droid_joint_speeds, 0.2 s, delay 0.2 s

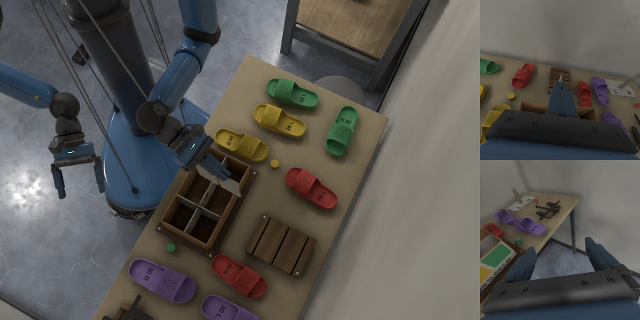R joints -43 -48 129 -63 -57 -97, 316 -224 145, 85 -22 -47, -26 -97 0, 94. L joints -44 -10 122 119 87 68, 453 127 233, 77 47 -44, 55 -83 6, 2. Torso joints 745. Base. Camera 779 24 1367, -29 13 -95, 41 91 0

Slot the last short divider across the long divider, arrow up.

[0.00, 0.00, 0.00, 0.00, 0.00, 0.00, 0.00, 0.00, 0.07, -0.10, 0.13, 0.20, 0.02, 1.00, 0.000, 0.000, 0.000, 0.00]
